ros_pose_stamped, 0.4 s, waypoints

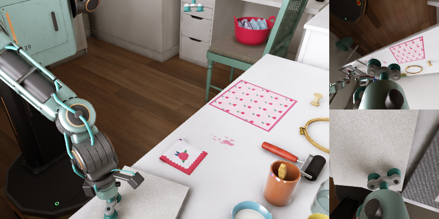R 685 -212 35, 9 6 -99, 58 -82 0, 40. L 451 452 303, 28 -33 -90, 72 69 -2, 40. Camera 1056 -464 647, -51 62 -59, 78 63 0
right_pose: {position: {x: 0.6853, y: -0.2120, z: 0.0352}, orientation: {x: -0.951, y: -0.303, z: -0.051, w: 0.017}}
right_gripper: {position: 0.0400}
left_pose: {position: {x: 0.4512, y: 0.4525, z: 0.3034}, orientation: {x: 0.382, y: 0.897, z: -0.098, w: 0.199}}
left_gripper: {position: 0.0400}

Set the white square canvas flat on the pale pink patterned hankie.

right_pose: {position: {x: 0.6859, y: -0.2121, z: 0.0204}, orientation: {x: -0.951, y: -0.303, z: -0.052, w: 0.017}}
right_gripper: {position: 0.0000}
left_pose: {position: {x: 0.4512, y: 0.4524, z: 0.3035}, orientation: {x: 0.382, y: 0.897, z: -0.098, w: 0.199}}
